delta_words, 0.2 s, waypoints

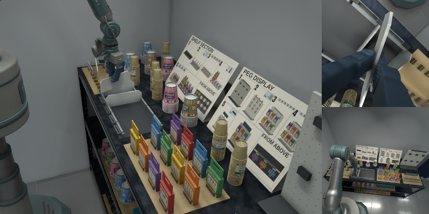R -212 622 1291, -1 100 0, -72 -1 70, 3. Base. Camera 746, 1 51 86, 100 -2 0

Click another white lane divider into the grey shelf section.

R right 17 down 12 near 58 tipnear 1 cw 13 close 3 B500500500
